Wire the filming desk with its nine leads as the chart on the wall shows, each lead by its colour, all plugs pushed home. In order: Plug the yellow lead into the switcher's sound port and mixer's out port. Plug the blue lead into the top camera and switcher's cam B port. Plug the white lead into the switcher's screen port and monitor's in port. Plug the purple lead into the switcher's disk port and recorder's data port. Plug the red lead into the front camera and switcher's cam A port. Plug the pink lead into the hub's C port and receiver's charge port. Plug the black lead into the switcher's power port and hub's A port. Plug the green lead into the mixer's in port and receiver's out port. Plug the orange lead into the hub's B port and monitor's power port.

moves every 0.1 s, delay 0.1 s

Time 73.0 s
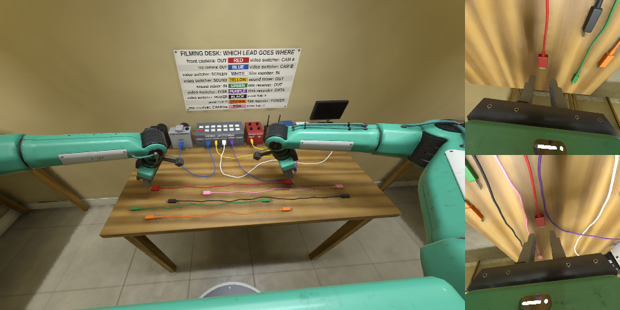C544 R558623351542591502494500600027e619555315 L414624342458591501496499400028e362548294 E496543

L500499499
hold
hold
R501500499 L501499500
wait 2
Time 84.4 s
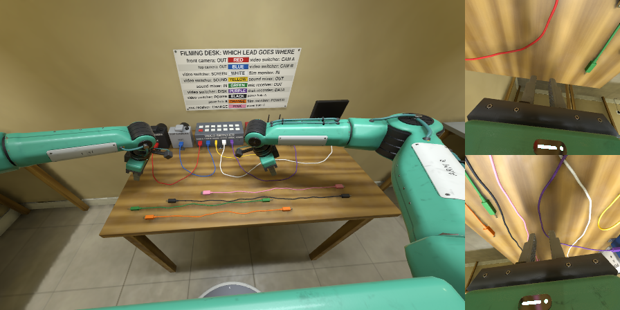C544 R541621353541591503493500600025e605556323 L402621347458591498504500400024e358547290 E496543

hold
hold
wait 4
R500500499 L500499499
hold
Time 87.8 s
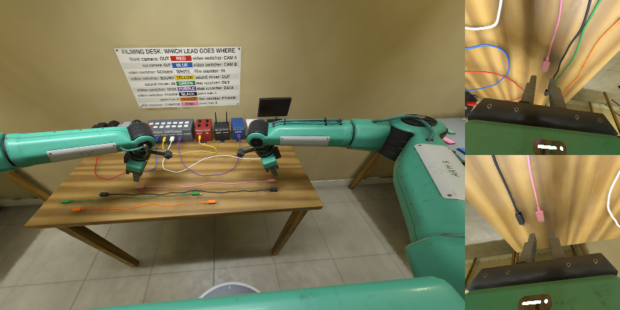C544 R542622352541591502495500600025e606556322 L402622346458591498506500400024e358547290 E496543

R497525499500501500500 L496524496
R498523499 L497523497
R500518499501501500500 L499518498
R501512499 L500512499
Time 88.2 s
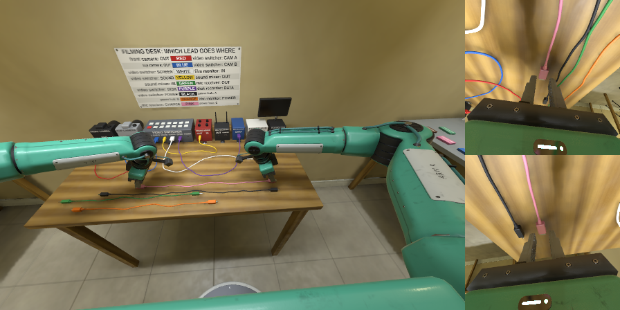C544 R541631352541591501497501600025e605562323 L401632345458591497506500400024e357551290 E496543

R501506499 L501506499
hold
hold
R500499499500500500475 L500498499500500500476
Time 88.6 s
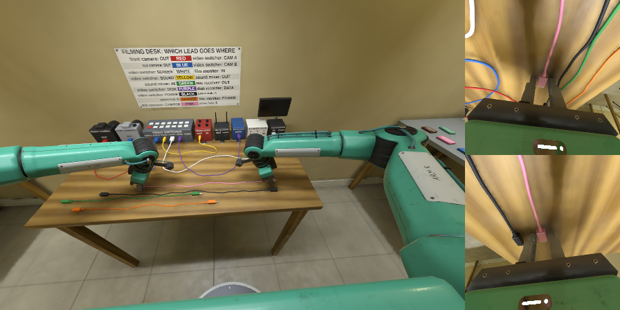C544 R541635352542591501497500600025e604564323 L400635345458590497506500400024e358553290 E496543

hold
hold
L501499499
hold
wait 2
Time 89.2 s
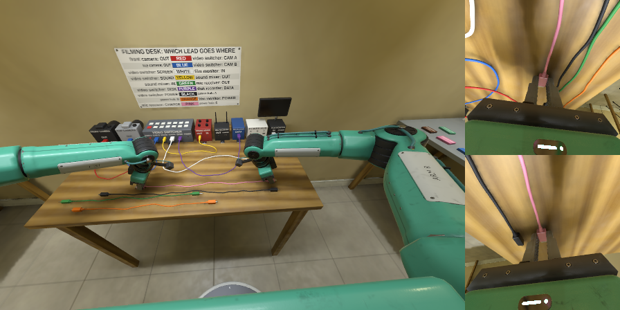C544 R541635352542591501497500600016e604564323 L400635345458591497506500400016e358553290 E496543

R501493500500498501500 L500493499500502500500
R501485501500495501500e501489500 L501485500500505500500
R501477504500491500500 L505476503500509500500
R501472508500487500500 L510471507500513500500
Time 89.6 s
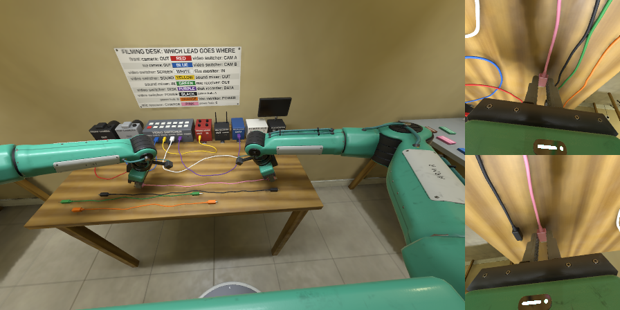C544 R541632353541591503494500600016e605562323 L400632345458591499502500400016e357552289 E496543

R502476514500484500500 L521475515500516500500
R502482520500482500500 L532482523500517501500e521489523
R502487525500482500500 L538486528500518501500e527489528
R503489527501482500500 L540488528500518500500
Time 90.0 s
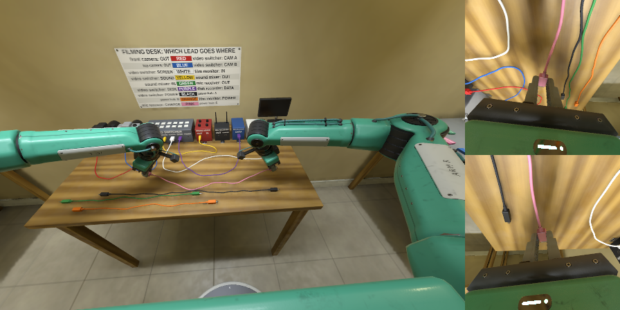C544 R542621361539591513467500594016e607555323 L411622354458590510476499403016e361546294 E496543

R502490528501482500500 L540489528501518499500
R502490528501482500500 L541490528501518500500
R501492527501482500500e501492499 L541492528500518500500
R502494525501482500500 L541494529500518500500
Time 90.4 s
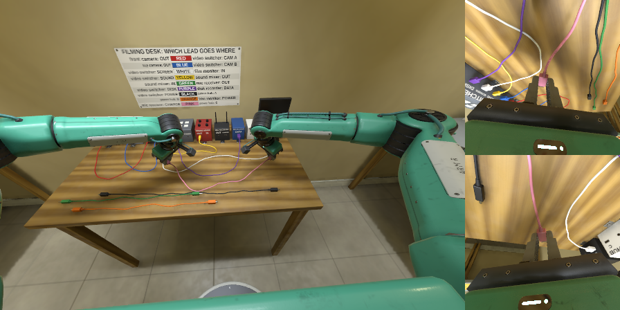C544 R543618373533591524443499582016e608552322 L429617366463590521450499413016e373544304 E496543

R501495523500482500500 L541495529501518499500
R501496523500482500500 L542495528501518499500
R501496525501482500500 L542496528500518500500
R501496525501482500500 L542497529500519500500
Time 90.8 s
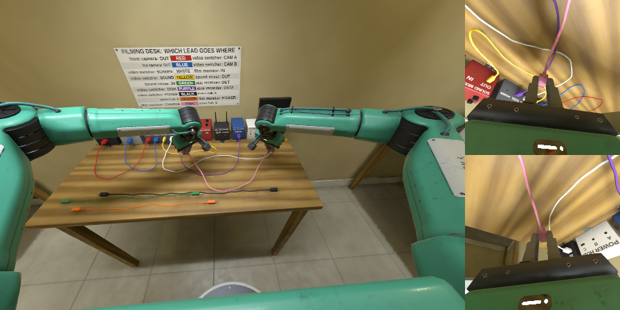C544 R543616384526591533422499563016e609550321 L447615379470591529429499430016e386543313 E496543

R500498524500482500500 L541497528501519499500
R500498523500482500500 L540498527501518499500
R500498521501482500500e500500500 L539500527501517500500
R500500521501482500500 L538502526501517500500
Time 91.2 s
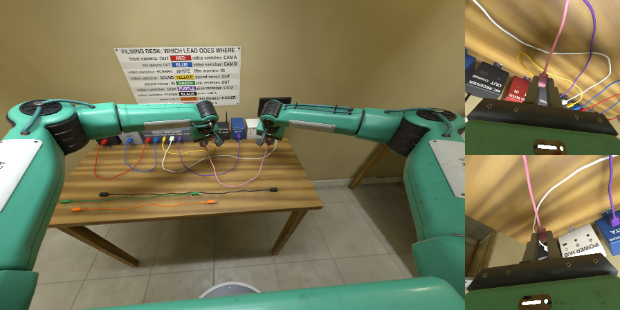C544 R543615395515591539408499539016e610551320 L465615392480591536412499452016e400545320 E496543

R500504527500482500500 L538505526501516500500
R500509532500483501500 L539509526501515499500
R500512531501483501500 L538514527500516499500
R499514526501483500500 L533516527501516500500
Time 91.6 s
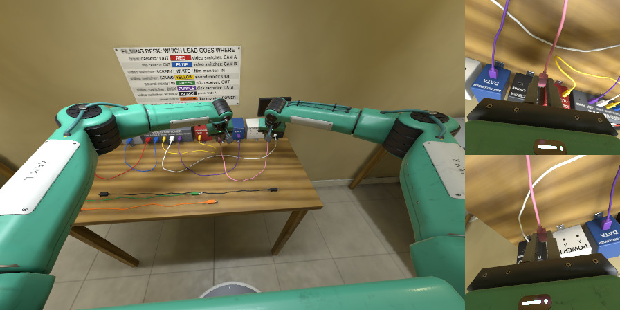C544 R544618408504591542401498513016e608553321 L483618404489591540403500475016e415549324 E496543

R498513522501488500500 L519514523501512500500
R498512518500492500500e485507508 L506511519501507500500
R497507513500495500500e487505506 L499508513501504499500e510509501
R498503507501497500500 L498505507501503499500
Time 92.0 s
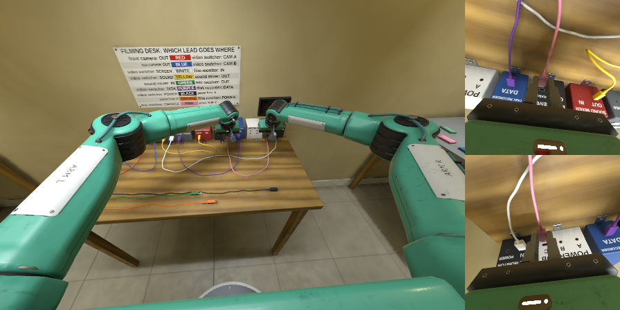C544 R543624418496591542400498496016e604557323 L491624414496591542400499491016e428556326 E496543

R498501502 L498501503
hold
hold
hold
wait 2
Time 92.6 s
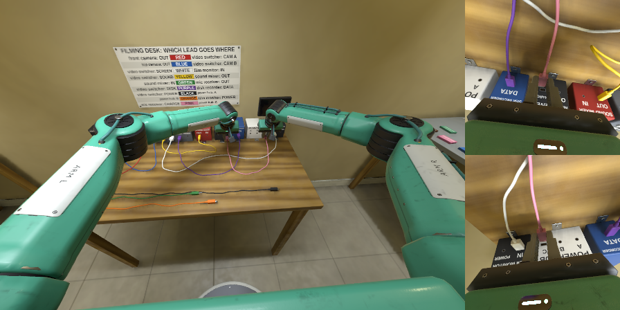C544 R543624419495590543400498494016e603558324 L490625416497591542400500493016e429557326 E496543

R498499498 L497499498
hold
hold
R499498499
hold
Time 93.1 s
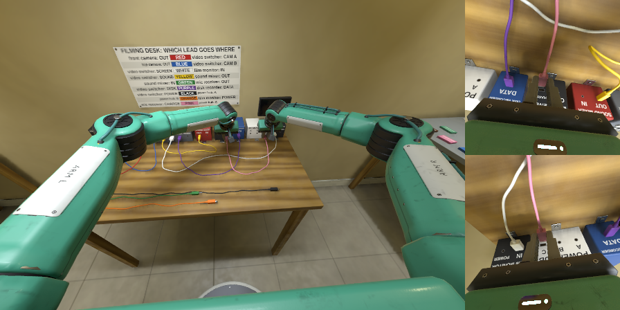C544 R542625419495590543400498494016e603558324 L490625416497591542400500493016e428557326 E496543

R500498500
R502498502 L497498502
R503498505500500499500 L495498505
R501499506e490499504 L496499506
R499499506 L497500506
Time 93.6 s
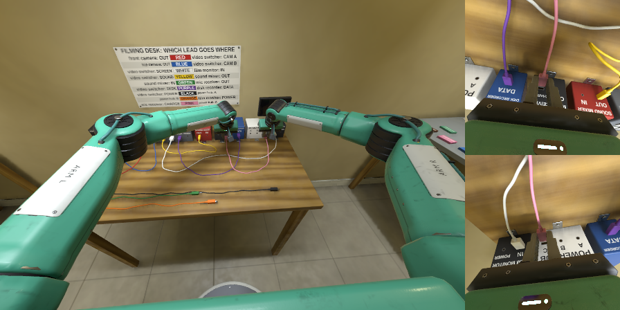C544 R543624421496590543400498494016e602558324 L489625417497591542400500493016e429557326 E496543

R499500506 L498501505
R499503505 L499503505
R498500506 L499500506500500500500
R499498507 L499499505
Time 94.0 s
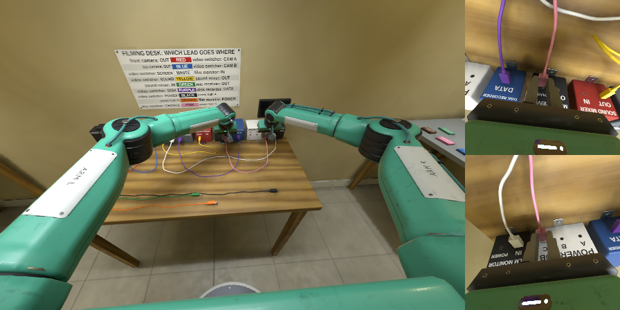C544 R543628424496591542400498494016e599561326 L489628420497591542400500493016e432560326 E496543

R499498507 L498499506
R499498508 L498499508
R499498509 L499499508
R499498509 L499499509
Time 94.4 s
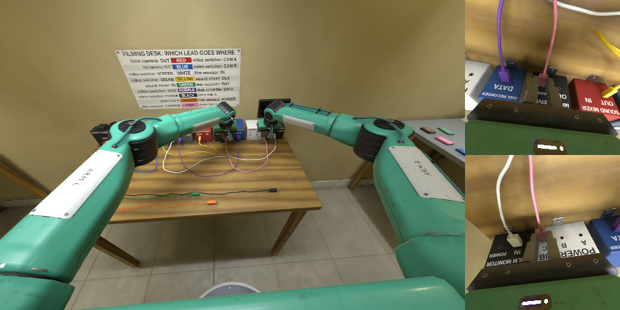C544 R543628426496591541400499494016e596562328 L488628423497591541400500493016e435561327 E496543

R499498506
hold
R499498503 L499499502
R499498500 L499499499
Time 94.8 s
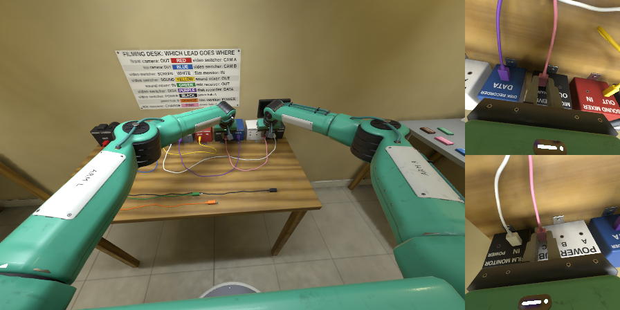C543 R543628427496591541400499494016e595562328 L488628424497591540400499493016e437562328 E496543

R499498499 L499499497
R499498498 L499499497
R499498498 L499499497
hold
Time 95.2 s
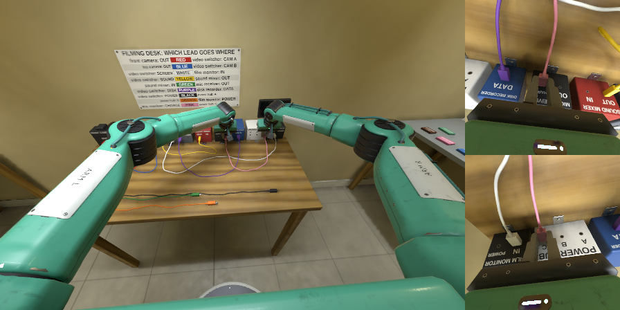C544 R543628426496591542400499494016e597561326 L488628422497591542400500493016e434561326 E496543

R499498498
hold
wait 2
R499498498500500500511 L499499496499500500512
hold
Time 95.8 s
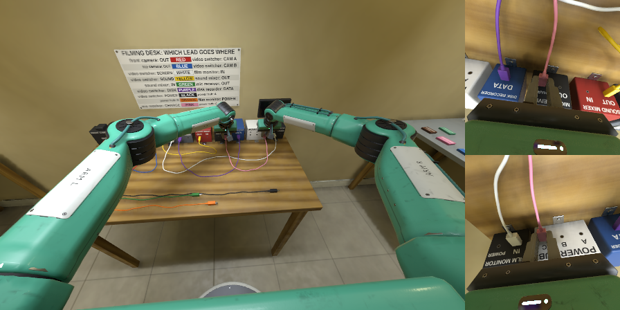C544 R543628426496590543400498494016e597561326 L488628422497591542400500493016e433561326 E496543

hold
hold
R500496497 L500495497
R500492495 L500489494
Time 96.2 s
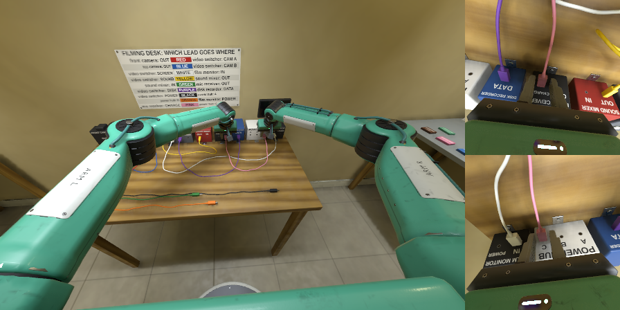C544 R543628426496590543400498494027e597561326 L488628422497591542400500493028e434561326 E496543

R500485490500501500503 L493483486501498500492
R500481483500503500500 L481481477500494500500
R500483476500506500500 L467485471500489500500
R499491471500510500500 L458493468500486500500
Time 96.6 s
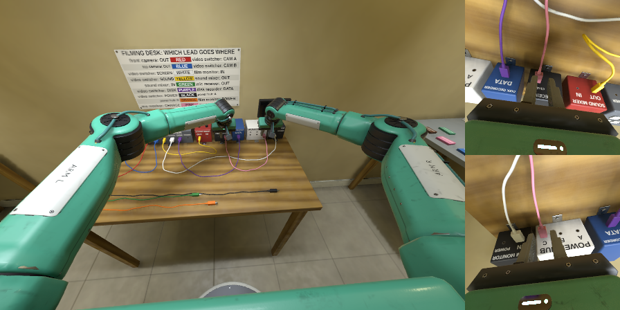C544 R543622421497590543400498496030e601558324 L485622416495591542401500489020e425555326 E496543

R499499469500514500500e507491496 L453499468500484500500
R499501469500515500500 L451501468499484500500
R498500468499514500500 L450502468499484500500
R499500468499514500500 L451500467499483500500
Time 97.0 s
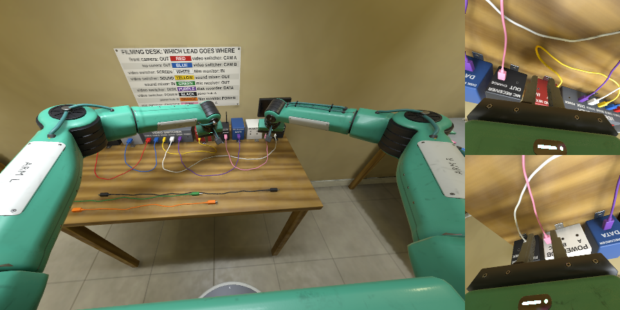C544 R543619409505590543401498515030e607553322 L466620403486591540406500467020e405549322 E496543

R500501468500514500500 L451501467499483500500
R499501468500514500500 L451501467500484500500
R498500468499514500500e500497500 L451502467500483500500
R499500468499514500500e498496501 L452501467499483500500
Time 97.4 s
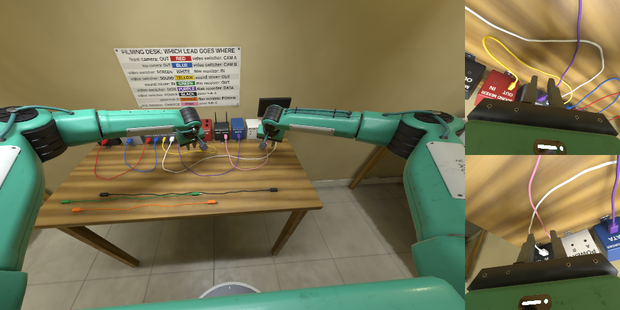C544 R543620397513590541406498533030e610552320 L447620391478591536415500448020e387546314 E496543

R499501467500515500500 L451501467499483500500
R499501467500515500500 L451502466499484500500e469498476
R499500468499514500500 L452501467499484500500
R500501468499514500500 L453501467499483501500
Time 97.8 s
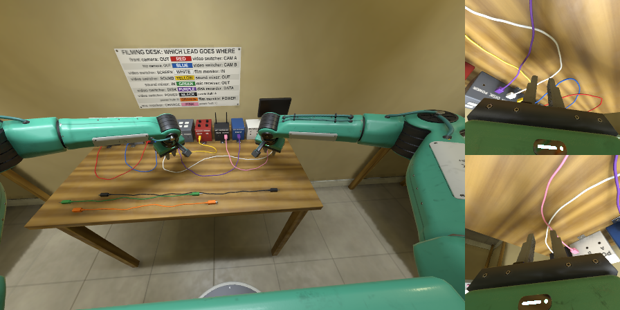C544 R542621381522591536417498556030e611552319 L424622375469591528432500426020e372545303 E496543

R500501467500514499500 L453501467500483501500
R499501467500514499500e497500502 L453500467500484500500
R498501467499514500500e497500502 L452500466500484500500
R499501467499514500500e497503502 L453501466499484500500
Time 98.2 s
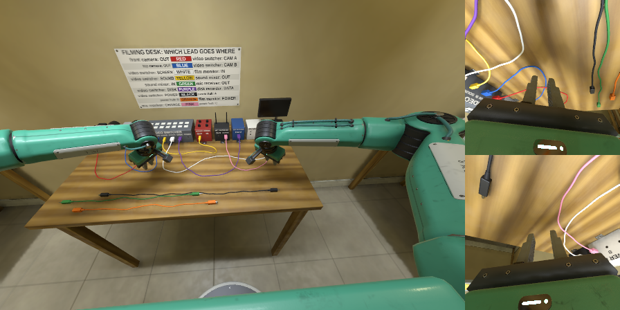C544 R542622367530591530431499572030e611552319 L403622361463591520453500412020e358546290 E496543

R499501467500515500500e497505502 L454501467499484501500
R499501467500515500500e497505502 L455501468500484501500
R499501468499514500500e497505502 L455501467500484500500
R499500469499513500500e497503502 L456500468500484500500
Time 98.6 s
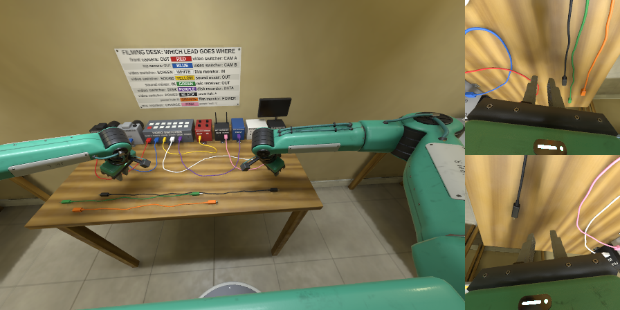C544 R542622353536591522449499586030e611554320 L383623347459591510476500403020e347548274 E496543

R500501474500511500500 L464500473499487501500
R500501482500508500500 L476500482499491501500
R501501490499505500500 L488499490500495500500
R501500496 L496499496
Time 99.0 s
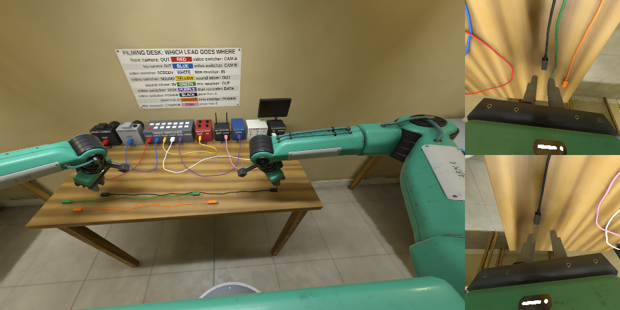C544 R541623342539591516464500593030e610556321 L367624336458591502495499400020e341550260 E496543

R501499498500500500500
R501499499
L501498499
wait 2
R502500499 L503498499
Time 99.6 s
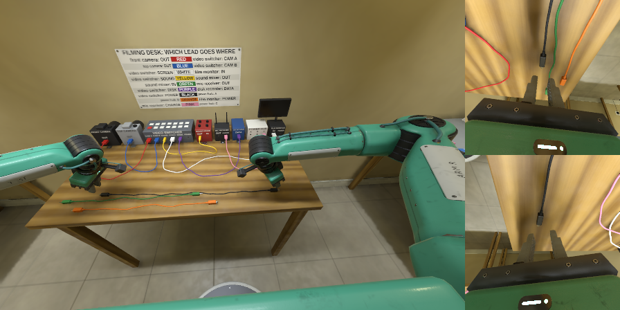C544 R541623341539591514465500594030e610556321 L366624335458591501496499400020e340551259 E496543

R503500499
hold
hold
hold
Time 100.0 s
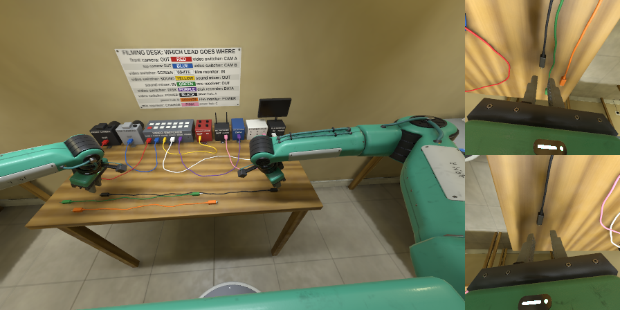C544 R541624341539591514465500594030e610556321 L366624335458591501496499400020e340550259 E496543

R501508499500505500495 L502509501500497501500
R501516499500510500500 L504519503500495501500
R501521500500510500500 L504523503500496500500
R501522499500508500500 L503520501500498500500
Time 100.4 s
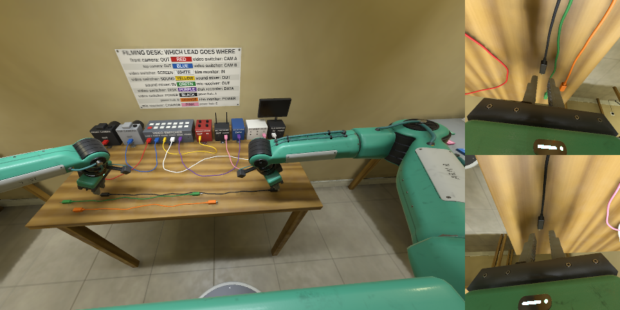C544 R542628341540591510474500597025e609558321 L367630336457590499501499400020e341551262 E496543

R501518498 L501515499
R500512498501501501500 L501510499
R500506499 L501505499
R501502499
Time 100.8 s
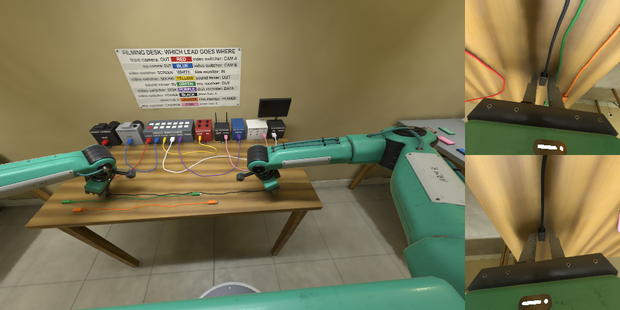C544 R541636341541591509479500598025e608563322 L367636336457590498502499400020e342554265 E496543

L501499499
R501499499500500500475 L501498499500499500480
hold
hold
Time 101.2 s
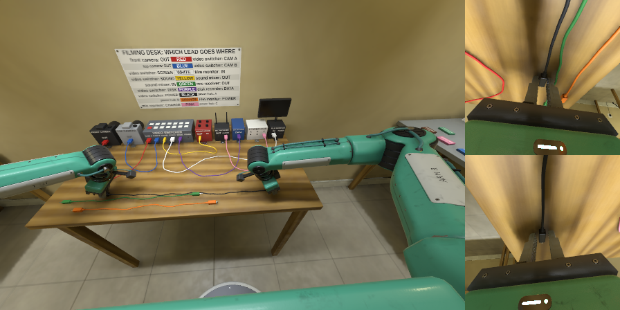C544 R542636341541591509479500598013e608564321 L367636336457590498503499400012e342554265 E496543

hold
hold
L501499499
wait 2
R501493499500498500500e499493501 L501492500500503500500e500495500
R501486501500496500500 L501484501500505500500e499493497
R500479505500492500500 L505476504500509500500e499492497
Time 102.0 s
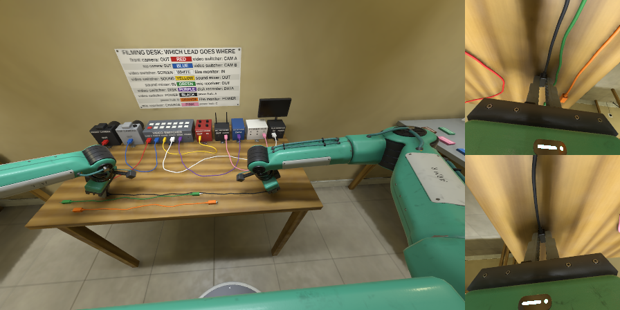C544 R541635341540591509478500598012e608562321 L367635336458591499501499400012e342553264 E496543

R498475511500488500500 L511472509500514500500
R496480520500484500500 L520478520500517500500
R495489528500483500500 L529489529500518500500
R494495534500483500500 L534495534500518500500
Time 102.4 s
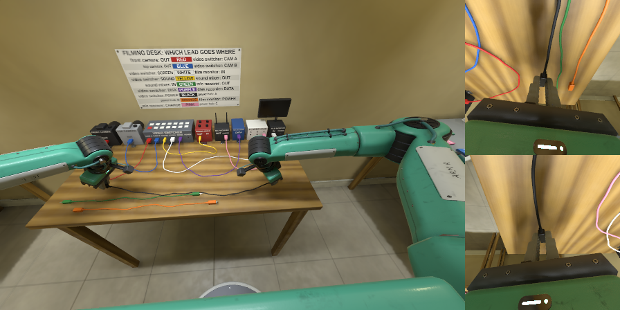C544 R540626346538591516461500592012e609557322 L372626341459591507482499402012e343550266 E496543

R493496535500482500500 L535496535501519500500
R492496534501482501500e495494503 L535495534501519500500e519493532
R492496533501482501500 L535495533501519500500
R493496534501482500500 L536495533500519500500
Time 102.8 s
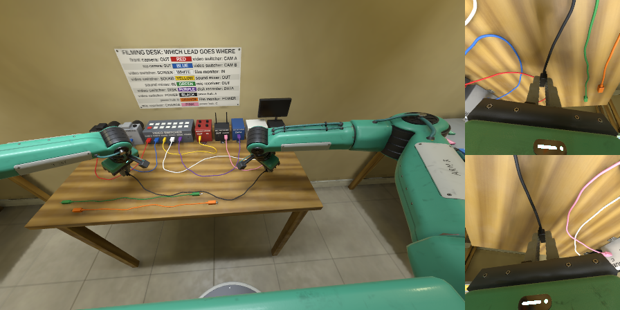C544 R537624361532591525438500579012e607554322 L387624356462591518455499411012e350547279 E496543

R493496534501482500500 L536496533500519500500
R492497533501482501500 L536497534501519500500
R492497532500483501500e494499503 L535497533501519500500
R492497533500483500500e491497504 L535497532500519500500
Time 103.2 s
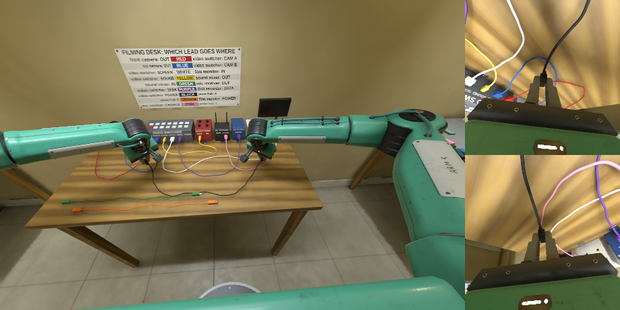C544 R534623377524591534419499559012e605553323 L402623372469591528431499427012e359546291 E496543

R492498534501482500500e490500504 L536498533500519499500e524502525
R492499534501482501500e492504504 L536499533501518499500e525501524
R492498534500482501500e490505505 L536498533501519500500
R492499533500482500500e487506506 L536500532500519500500
